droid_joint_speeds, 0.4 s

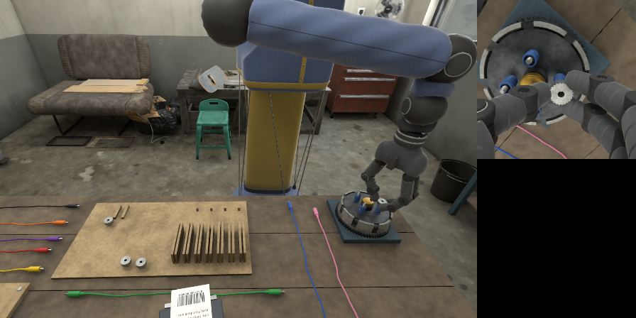R joints 91 2 -98 86 -82 1 135, 730 192 116, 1 0 -100, 79 62 1, 11, tips 0 -16 176, 15 18 178, -15 16 178. Torso joints 733. Base. Camera 1229 -190 579, -82 -1 -57, -2 100 1

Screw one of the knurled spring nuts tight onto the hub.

[0.14, -0.02, -0.19, 0.03, 0.18, 0.15, 0.63, 1.00, 0.000, 0.000, 0.000, 0.000, 0.000, 0.000, 0.000, 0.000, 0.000, -0.003, 0.000, 0.000, 0.000]
